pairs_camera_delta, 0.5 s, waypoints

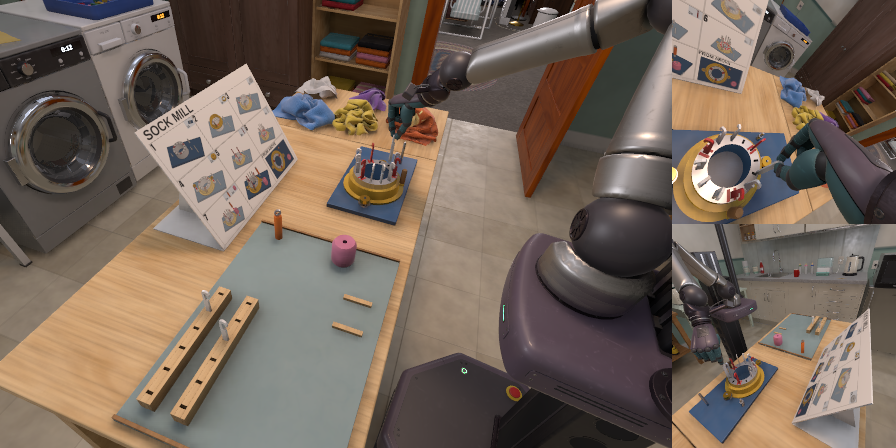R 157 -239 958, -10 70 71, -57 -62 54, 0, tips 15 39 124, 16 53 125, 6 45 63, -10 42 56, -22 42 51. Base. Camera 624, 7 -74 -67

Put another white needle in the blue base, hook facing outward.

position x=-3 y=+4 z=+2 rotation rx=-1.3 ry=-1.3 rz=-0.9 thumb thumb_x=+1 thumb_y=+8 thumb_z=-2 index index_x=+1 index_y=-8 index_z=-3 middle middle_x=+0 middle_y=+0 middle_z=+0 ring ring_x=+0 ring_y=+0 ring_z=+0 little little_x=+1 little_y=-1 little_z=+1 | base forward=+0 left=+0 turn_left=+0.0
